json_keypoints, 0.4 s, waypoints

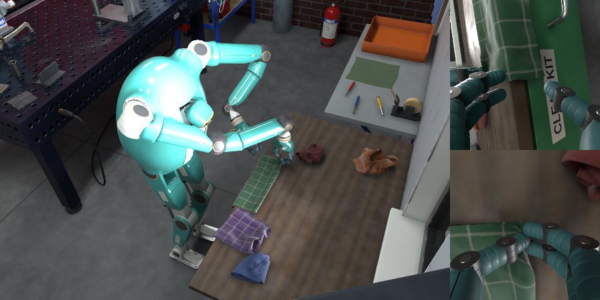R 472 144 798, 1 7 -100, 100 -4 1, 0, tips 0 -3 139, 12 6 142, -12 6 142. L 327 174 783, 75 -40 -53, -50 20 -85, 42, tips 0 30 146, 12 -29 147, -12 -29 146. Base. Camera 805 -1054 2078, -33 63 -70, 90 42 -4
{"right": {"points": [470.8, 135.3, 917.3, 461.8, 144.2, 797.5, 481.8, 143.5, 797.7], "thumb": [0.0, -3.1, 139.1], "index": [11.5, 6.1, 142.5], "middle": [-11.5, 6.4, 142.3]}, "left": {"points": [237.6, 221.9, 846.7, 312.0, 180.2, 756.8, 342.7, 168.0, 809.3], "thumb": [0.0, 30.2, 146.0], "index": [11.5, -29.1, 146.9], "middle": [-11.5, -28.7, 146.3]}, "base": [0.0, 0.0, 0.000]}

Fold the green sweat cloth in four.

{"right": {"points": [466.8, 135.3, 916.0, 457.7, 144.2, 796.2, 477.7, 143.5, 796.3], "thumb": [0.0, 9.0, 134.0], "index": [11.5, -5.7, 138.4], "middle": [-11.5, -5.5, 138.2]}, "left": {"points": [237.7, 222.5, 846.8, 311.8, 180.4, 756.8, 342.7, 168.2, 809.4], "thumb": [0.0, 30.3, 146.0], "index": [11.5, -29.2, 146.9], "middle": [-11.5, -29.2, 147.2]}, "base": [1.0, -0.2, 0.000]}
